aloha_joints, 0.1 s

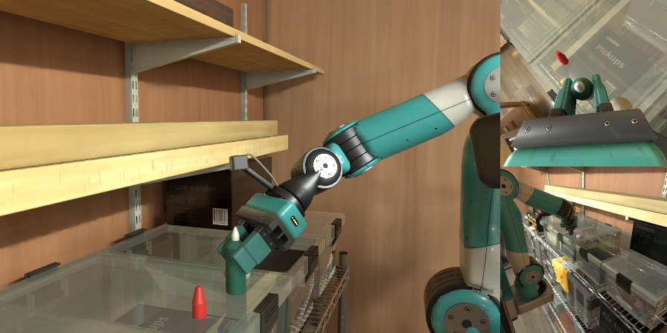R joints -2 -12 135 -39 13 -26, 546 77 211, 47 64 -61, 80 -60 0, 29. Torso joints 927. Camera 295 678 413, 35 -93 -11, -93 -36 0
[-0.041, -0.203, 2.362, -0.686, 0.233, -0.458, 0.31, 0.927]

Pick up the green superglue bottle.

[-0.043, -0.198, 2.372, -0.682, 0.221, -0.467, 0.26, 0.927]
